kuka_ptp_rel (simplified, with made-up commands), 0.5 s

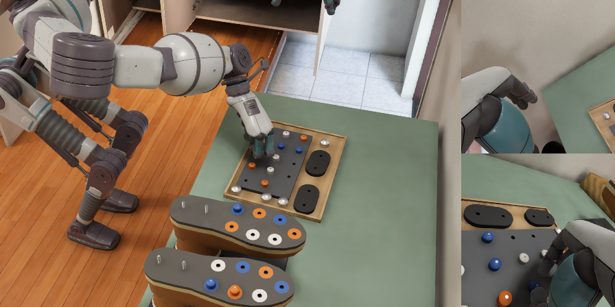R joints -25 133 50 121 64 -84 125, 704 -269 33, 1 0 -100, 65 -76 0, 9, tips 24 38 133, 26 79 136, 9 54 93. L joints 142 27 -75 101 71 -97 70, 760 -24 346, 0 0 -100, -100 0 0, 119, tips 22 14 152, 30 -130 154, 6 -130 154. Torso joints 271. Base. Camera 922 -1332 1052, -19 70 -69, 97 26 0

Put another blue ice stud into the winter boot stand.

R: PTP_REL {A1 -1.04, A2 0.34, A3 -0.57, A4 -0.28, A5 -1.04, A6 0.67, A7 0.83}
R: GRIP(4.2)
R: SET_thumb({thumb_x 0.0, thumb_y 2.6, thumb_z 0.1})
R: SET_index({index_x 1.5, index_y -5.9, index_z -0.8})
L: PTP_REL {A1 -0.02, A2 -0.03, A3 -0.02, A4 -0.06, A5 -0.01, A6 0.02, A7 -0.03}
